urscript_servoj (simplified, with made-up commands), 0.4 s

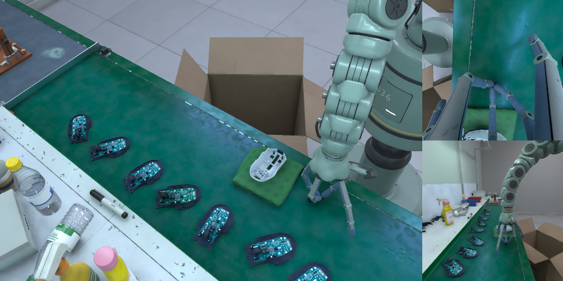R joints -38 17 26 22 -49 13 59, 471 121 775, 0 0 -100, 92 -40 0, 4, tips 0 -6 189, 118 -38 181, 5 7 190, -6 8 191, -118 -38 181. Torso joints 135. Camera 911 446 1657, -25 -58 -78, -87 49 -8
servoj([-0.6602, 0.2988, 0.4483, 0.3845, -0.8638, 0.2321, 1.0270])
rq_move(249)
set_thumb([0.000, -0.006, 0.189])
set_index([0.118, -0.038, 0.181])
set_middle([0.005, 0.007, 0.190])
set_ring([-0.006, 0.008, 0.191])
set_little([-0.118, -0.038, 0.181])
set_torso([0.135])

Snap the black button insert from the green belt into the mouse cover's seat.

servoj([-0.6735, 0.2689, 0.4666, 0.3839, -0.9025, 0.2624, 1.0399])
rq_move(255)
set_thumb([0.000, -0.004, 0.189])
set_index([0.112, -0.037, 0.185])
set_middle([0.003, 0.004, 0.189])
set_ring([-0.003, 0.005, 0.189])
set_little([-0.110, -0.035, 0.185])
set_torso([0.134])
